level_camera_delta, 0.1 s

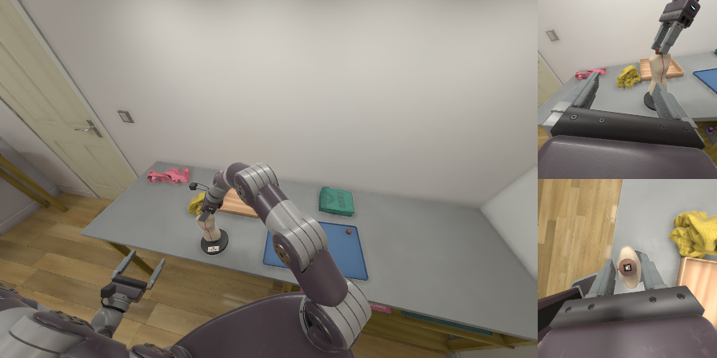R -289 659 471, -54 84 -6, -11 0 99, 45. L -431 650 270, 13 7 99, 92 35 -15, 94. Base. Head -18 43. Camera 916, 0 69 72, 100 0 0

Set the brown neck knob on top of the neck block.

R504496501 L500500500500500500500
